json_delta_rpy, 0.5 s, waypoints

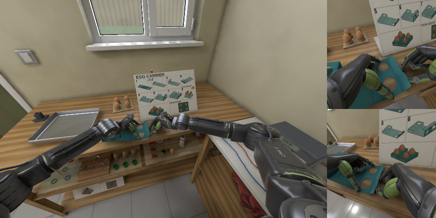R 556 -74 15, 0 71 -71, 100 -1 0, 10, tips 15 29 124, 15 65 126, 6 43 74, -10 41 66, -21 39 60. L 582 -1 10, -1 -51 -86, -100 3 -1, 73, tips 18 14 122, 17 -106 123, 6 -43 74, -10 -41 66, -21 -38 59. Base. Camera 104 -24 519, 76 -22 -61, -28 -96 0

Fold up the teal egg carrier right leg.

{"right": {"position": {"x": 1.7, "y": 29.9, "z": 12.1}, "rotation": {"roll": 0.1, "pitch": 0.0, "yaw": 0.0}, "thumb": {"thumb_x": 0.4, "thumb_y": 0.9, "thumb_z": 0.0}, "index": {"index_x": -0.1, "index_y": -0.3, "index_z": 0.0}, "middle": {"middle_x": -0.1, "middle_y": 0.1, "middle_z": 0.4}, "ring": {"ring_x": -0.1, "ring_y": 0.1, "ring_z": 0.4}, "little": {"little_x": 0.3, "little_y": 0.0, "little_z": 0.2}}, "left": {"position": {"x": -1.4, "y": -0.6, "z": -10.7}, "rotation": {"roll": 0.4, "pitch": 0.3, "yaw": 0.1}, "grip": 0.61, "thumb": {"thumb_x": -3.9, "thumb_y": -2.8, "thumb_z": 0.9}, "index": {"index_x": -2.0, "index_y": 1.0, "index_z": 0.0}, "middle": {"middle_x": 0.0, "middle_y": 0.0, "middle_z": 0.1}, "ring": {"ring_x": -0.1, "ring_y": -0.1, "ring_z": -0.2}, "little": {"little_x": 0.4, "little_y": -0.1, "little_z": 0.0}}, "base": {"forward": 0.0, "left": -0.1, "turn_left": -0.1}}
